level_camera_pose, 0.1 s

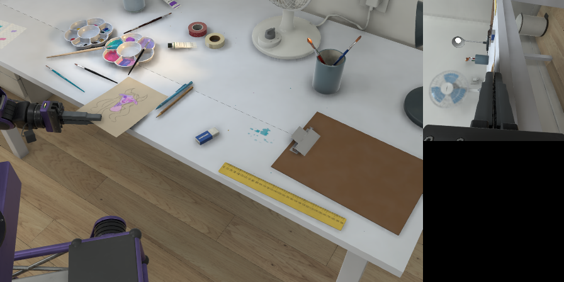R -333 887 867, 100 7 -4, -7 100 -1, 2. Camera 904, -3 75 66, 100 4 0
R417722467600507496493600499002

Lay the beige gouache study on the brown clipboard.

R416712466600506495493600499000
